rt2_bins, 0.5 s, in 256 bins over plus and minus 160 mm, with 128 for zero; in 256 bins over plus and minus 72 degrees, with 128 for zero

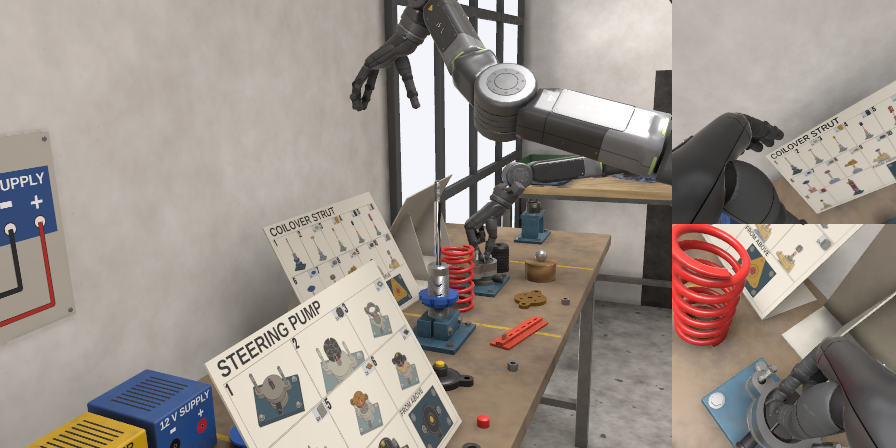R 519 -313 91, -11 9 -99, 91 40 -7, 0, tips 16 40 124, 17 53 126, 6 45 62, -10 43 56, -22 41 51. L 614 47 502, 0 0 -100, -100 0 0, 96, tips 15 12 123, 21 -106 124, 4 -106 125, -13 -107 122, -28 -104 102. Base. Camera 78 1254 567, 47 -85 -23, -88 -48 -5

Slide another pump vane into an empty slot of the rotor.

0 131 128 126 127 124 128 254 128 128 128 128 128 128 128 128 128 128 128 128 128 128 128 128 128 128 128 128 128 0 128 128 128 128 128 128 128 128 128 128 128 128 128 128 128 128 128 128
